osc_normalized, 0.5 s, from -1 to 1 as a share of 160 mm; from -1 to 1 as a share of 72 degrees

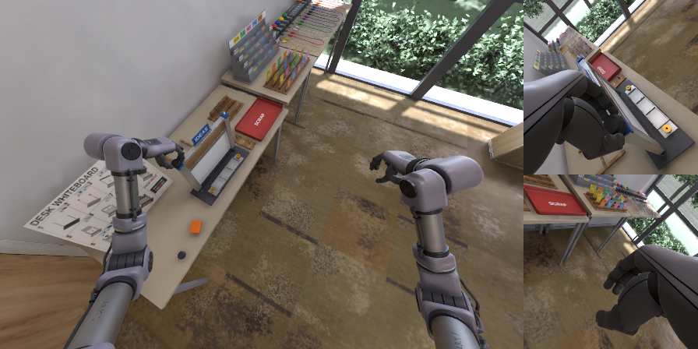R 500 -399 346, 0 0 -100, 100 0 0, 33, tips 15 23 124, 23 70 125, 5 71 125, -11 40 66, -27 37 59. L 563 327 317, -1 2 -100, -79 62 2, 27, tips 15 -26 124, 22 -68 125, 5 -68 124, -12 -42 57, -27 -39 52. Base. Head 0 63. Camera 223 0 885, 45 0 -89, 0 -100 0

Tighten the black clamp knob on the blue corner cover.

[0.000, 0.000, 0.000, 0.000, 0.000, 0.000, 0.31, 0.000, 0.000, 0.000, 0.000, 0.000, 0.000, 0.000, 0.000, 0.000, 0.000, 0.000, 0.000, 0.000, 0.000, 0.000, 0.001, 0.002, -0.002, -0.004, -0.003, -0.173, 0.40, -0.004, 0.116, 0.030, 0.006, -0.058, 0.018, 0.000, -0.045, 0.013, -0.002, -0.002, 0.000, -0.002, 0.000, 0.001, 0.000, 0.000, 0.000, 0.000, 0.000]
